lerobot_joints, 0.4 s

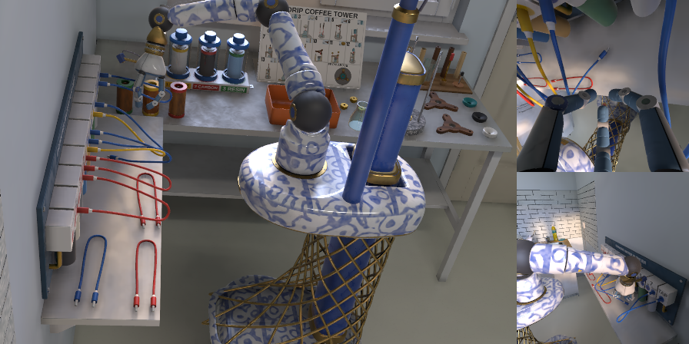R joints 79 61 68 86 -30 66 114, 505 -234 169, 16 42 -89, -56 -70 -43, 22, tips 0 -19 147, 16 9 146, -16 10 147. Torso joints 562. Base. Camera 508 1518 1253, -17 -79 -59, -98 11 14
{"j1.pos": 78.7, "j2.pos": 61.0, "j3.pos": 67.5, "j4.pos": 86.3, "j5.pos": -30.2, "j6.pos": 66.2, "j7.pos": 113.5, "grip.pos": 16, "thumb_x.pos": 0.0, "thumb_y.pos": -19.5, "thumb_z.pos": 146.9, "index_x.pos": 16.4, "index_y.pos": 9.3, "index_z.pos": 146.4, "middle_x.pos": -16.5, "middle_y.pos": 9.7, "middle_z.pos": 146.8, "t1.pos": 562.3, "forward.pos": 0.0, "left.pos": 0.0, "turn_left.pos": 0.0}

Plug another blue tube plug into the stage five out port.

{"j1.pos": 74.8, "j2.pos": 67.1, "j3.pos": 61.5, "j4.pos": 92.3, "j5.pos": -32.6, "j6.pos": 50.9, "j7.pos": 121.2, "grip.pos": 15, "thumb_x.pos": 0.0, "thumb_y.pos": -19.4, "thumb_z.pos": 147.0, "index_x.pos": 16.6, "index_y.pos": 9.3, "index_z.pos": 146.4, "middle_x.pos": -17.1, "middle_y.pos": 9.9, "middle_z.pos": 146.5, "t1.pos": 562.1, "forward.pos": -0.1, "left.pos": 0.0, "turn_left.pos": 0.0}
